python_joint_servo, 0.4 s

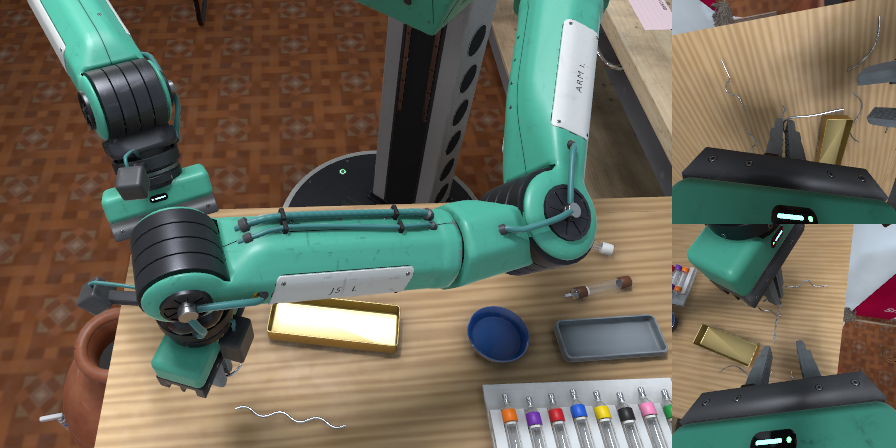R joints 92 11 -97 82 -95 49 13, 670 137 998, 28 49 -82, 87 -49 0, 36. L joints 69 27 -54 73 62 -108 147, 720 231 972, 0 1 -100, -93 -37 -1, 5. Torso joints 641. Camera 852 488 1592, -47 -36 -80, -62 79 1
right.servo_j([1.608, 0.195, -1.697, 1.434, -1.653, 0.864, 0.235])
right.gripper.move(0.036)
left.servo_j([1.201, 0.475, -0.942, 1.269, 1.089, -1.877, 2.567])
left.gripper.move(0.005)
torso.move(0.641)

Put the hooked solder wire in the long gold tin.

right.servo_j([1.616, 0.180, -1.713, 1.443, -1.698, 0.862, 0.333])
left.servo_j([1.201, 0.474, -0.942, 1.268, 1.089, -1.875, 2.566])
